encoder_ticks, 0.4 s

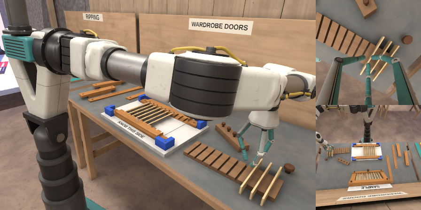R joints 84 107 -92 87 -85 79 -99, 301 -665 78, 0 3 -100, -20 -98 -3, 22, tips 0 -17 200, 15 8 200, -15 8 200. Torso joints 320. Base. Camera -351 -692 549, 77 47 -42, 53 -85 0
3002,3260,998,3036,1078,2948,924,22,0,-17,200,15,8,200,-15,8,200,320,0,0,2048

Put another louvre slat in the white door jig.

2986,3256,985,3026,1064,2917,915,22,0,-17,200,15,8,200,-15,8,200,319,0,0,2048
